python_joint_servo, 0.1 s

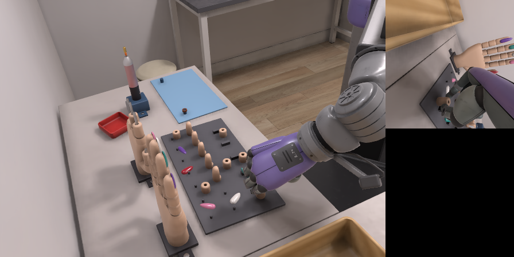R joints -1 80 165 -47 -69 40, 726 -123 834, -29 -41 -87, 82 -58 0, 0, tips 15 35 121, 16 61 122, 6 34 83, -9 31 75, -17 31 66. Torso joints 630. Base. Camera 1126 35 1312, -64 -47 -61, -52 85 -11
arm.servo_j([-0.019, 1.393, 0.165, -0.816, -1.196, 0.694])
arm.gripper.move(0.000)
arm.move_thumb(0.015, 0.035, 0.121)
arm.move_index(0.016, 0.061, 0.122)
arm.move_middle(0.006, 0.034, 0.083)
arm.move_ring(-0.009, 0.031, 0.075)
arm.move_little(-0.017, 0.031, 0.066)
torso.move(0.630)
base.move(0.000, 0.000, 0.000)

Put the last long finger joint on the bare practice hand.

arm.servo_j([-0.015, 1.405, 0.164, -0.813, -1.201, 0.682])
arm.move_thumb(0.016, 0.048, 0.116)
arm.move_index(0.018, 0.046, 0.118)
arm.move_middle(0.006, 0.033, 0.079)
arm.move_ring(-0.009, 0.030, 0.071)
arm.move_little(-0.016, 0.030, 0.062)
